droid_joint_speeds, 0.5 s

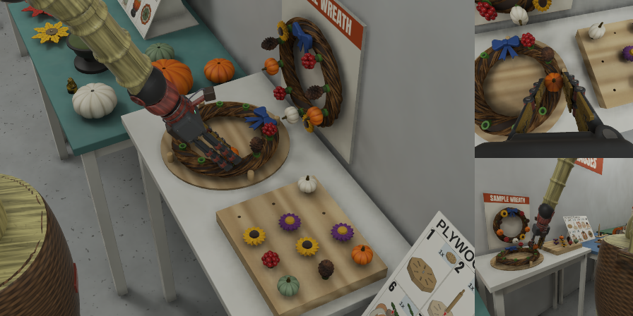R joints -32 0 68 85 75 -18 130, 564 240 44, 57 1 -82, 6 -100 3, 41. Torso joints 262. Base. Camera 399 -929 1151, 12 71 -69, 98 -19 -3

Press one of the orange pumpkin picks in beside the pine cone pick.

[0.00, -0.01, -0.08, 0.07, 0.05, 0.00, -0.05, 0.76, 0.000, 0.000, 0.000, 0.000]
